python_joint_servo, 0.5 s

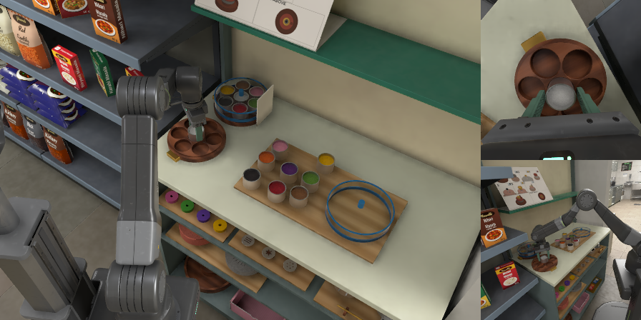R joints -95 57 58 0 65 65, 66 646 51, 0 1 -100, -50 87 0, 62. Torso joints 471. Base. Camera 361 -458 1200, -8 65 -75, 99 12 0
arm.servo_j([-1.663, 0.989, 1.008, -0.004, 1.137, 1.142])
arm.gripper.move(0.062)
torso.move(0.471)
base.move(0.000, 0.000, 0.000)

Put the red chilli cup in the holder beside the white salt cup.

arm.servo_j([-1.652, 0.931, 1.009, -0.004, 1.195, 1.130])
